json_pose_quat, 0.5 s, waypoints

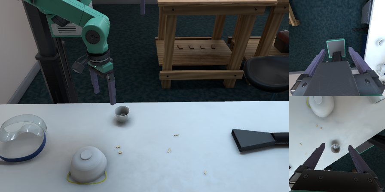R 249 -495 162, 0 0 -100, -71 71 0, 79. L 388 -47 318, 0 0 -100, 0 -100 0, 80. Camera 374 -1098 644, 2 78 -63, 100 -2 0
{"right": {"position": [0.249, -0.495, 0.162], "rotation": [0.000, 0.383, -0.924, 0.001], "gripper": 0.079}, "left": {"position": [0.388, -0.047, 0.318], "rotation": [0.001, -1.000, 0.000, 0.001], "gripper": 0.080}}

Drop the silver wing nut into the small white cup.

{"done": true}
